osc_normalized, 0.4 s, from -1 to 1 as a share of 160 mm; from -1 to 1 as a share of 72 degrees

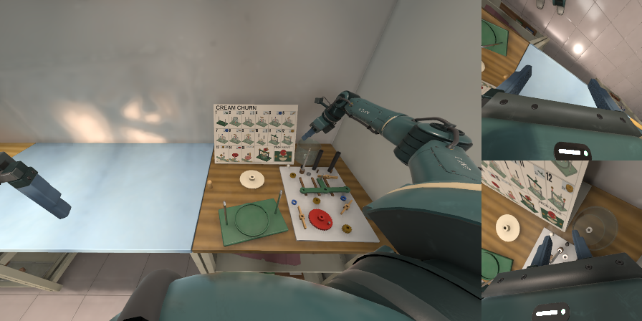R 556 -581 1038, 43 18 -89, 29 -96 -5, 40. L 338 214 1229, 0 0 -100, 0 100 0, 110. Base. Camera 106 -35 1440, 69 -31 -66, -42 -91 0

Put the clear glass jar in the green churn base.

[0.158, -0.051, -0.072, -0.037, 0.030, -0.145, 0.28, 0.000, 0.000, 0.000, 0.000, 0.000, 0.000, -1.00, 0.000, 0.000, 0.000]
